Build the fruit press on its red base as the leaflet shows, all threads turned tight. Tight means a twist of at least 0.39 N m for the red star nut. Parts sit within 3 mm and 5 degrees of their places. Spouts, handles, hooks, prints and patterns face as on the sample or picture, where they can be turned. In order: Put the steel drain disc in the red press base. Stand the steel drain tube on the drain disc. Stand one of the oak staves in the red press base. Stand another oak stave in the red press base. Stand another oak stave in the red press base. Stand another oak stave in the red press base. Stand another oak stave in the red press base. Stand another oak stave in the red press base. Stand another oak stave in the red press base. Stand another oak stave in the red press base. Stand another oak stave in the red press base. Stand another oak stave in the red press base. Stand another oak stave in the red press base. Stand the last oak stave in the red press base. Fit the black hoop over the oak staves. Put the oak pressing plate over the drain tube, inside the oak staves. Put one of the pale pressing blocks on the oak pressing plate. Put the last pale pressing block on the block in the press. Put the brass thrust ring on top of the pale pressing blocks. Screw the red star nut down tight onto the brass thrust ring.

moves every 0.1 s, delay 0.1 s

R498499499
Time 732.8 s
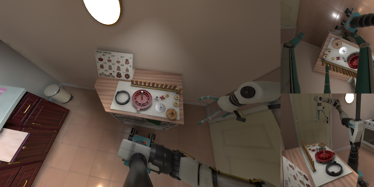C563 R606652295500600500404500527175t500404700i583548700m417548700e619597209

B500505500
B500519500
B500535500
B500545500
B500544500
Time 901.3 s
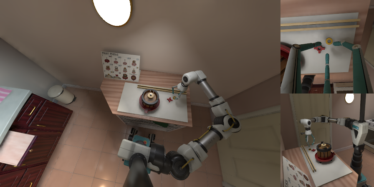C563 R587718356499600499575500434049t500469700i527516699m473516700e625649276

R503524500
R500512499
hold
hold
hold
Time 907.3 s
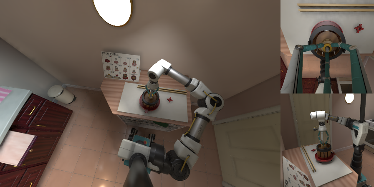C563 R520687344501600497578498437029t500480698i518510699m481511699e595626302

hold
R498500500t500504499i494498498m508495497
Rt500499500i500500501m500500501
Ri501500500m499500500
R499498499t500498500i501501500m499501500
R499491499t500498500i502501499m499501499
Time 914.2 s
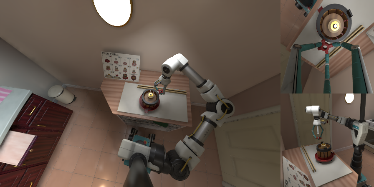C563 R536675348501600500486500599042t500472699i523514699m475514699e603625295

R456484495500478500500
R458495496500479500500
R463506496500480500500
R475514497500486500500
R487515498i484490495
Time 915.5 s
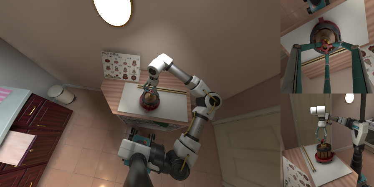C563 R519677346501600500456500590042t500472699i523514699m475514699e593626303

R498506496501499498500
R498509496
R498508498500502498500
R499505499500508499500
R500502500500516499500e502498498
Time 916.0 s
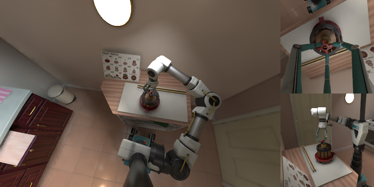C563 R519680346503600500457501590042t500472699i523514699m475514699e592627304

R500500500500522500500i484489495m519485493
R501498500500524500500
R501498500500524500500
R500498500500523500500
R500498499500516500500
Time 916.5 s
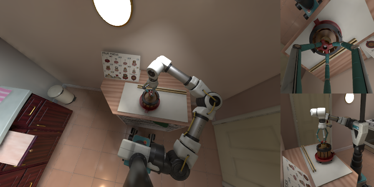C563 R519680346503600499489501599042t500472699i523513699m476514699e593625303

R499498499500509500500
R499498499i484491495
hold
hold
R499499499500506499500
R500499499500511499500
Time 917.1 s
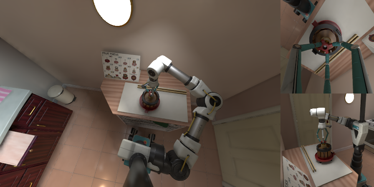C563 R520680346502600499497501600042t500472699i523513699m476514699e593625302

R500500499500516499500
R500501499500516500500i484492496m518483493
R500500499500512500500e502498498
hold
R499500499
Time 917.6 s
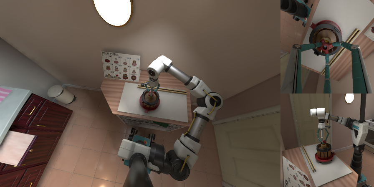C563 R520680346502600499517501599042t500472699i523513699m476514699e593624302

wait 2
Rt500508498i492496498m509492497
R499500500t500501500i500500501m500500501
R500500501501500500500t500499500i501500500m499500500
R500500503t500499500i501501500m499501500
R501500505501500501500t500498500i502501500m498501500
R500499507501500502500t500499500m497502500
R493499510t500493500i508505500m493504500
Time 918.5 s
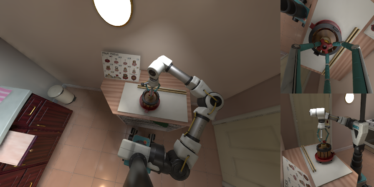C563 R521681347502600499518500598049t500467700i525514699m473516700e594624302

R484499514t500488500i512507500m489506500
R481500521t500485499i513508500m488506500
R484500526501500500500t500489499i509505500
R495500528t500495499m496502500
R507499527
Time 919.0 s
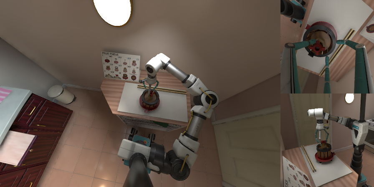C563 R516681355501600500518500598085t500445699i540523699m460523700e587625306

R518499520t500504500
R526499512t500507501
R530500500t500509501
R531501489t500508500
R525501478
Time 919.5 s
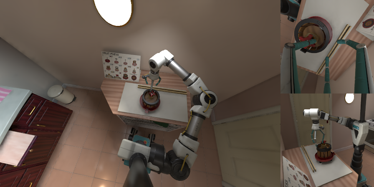C563 R525681361500600500519500598081t500453700i540523699m459523700e593626303

R514499471t500501500e523498484
R500499469t500498501
R488499471t500496501
R477500478t500494501
R470500486t500494500
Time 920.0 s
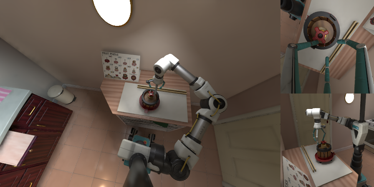C563 R527681350500600501518499598078t500457700i540523699m459523700e597625299

R468500498t500495500
R470500509t500496500
R477500519
R486500526
R498500528t500502500
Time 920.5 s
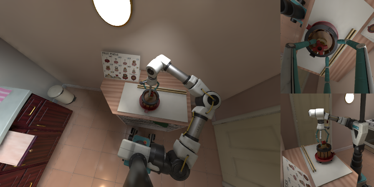C563 R516681352501600500517500598083t500449700i540523699m459523700e588624305

R509500527
R519500521t500505500
R526500513t500506499
R530500500t500507499
R529499489
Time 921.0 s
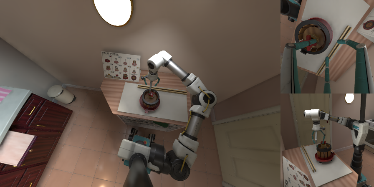C563 R522682361500600500518500598082t500451699i540523699m459523700e590626305

R523499478t500503500
R513499471
R501500469t500497501e515498489
R489500471t500495501
R478500478t500493501
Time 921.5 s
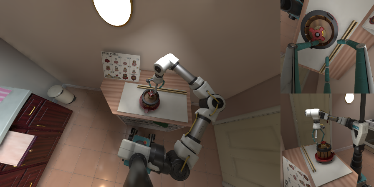C563 R528682352500600501518499598077t500459699i540523699m459523700e598626299

R471499486t500493500
R468499498t500494500
R470500508t500495500
R476500519
R485500526
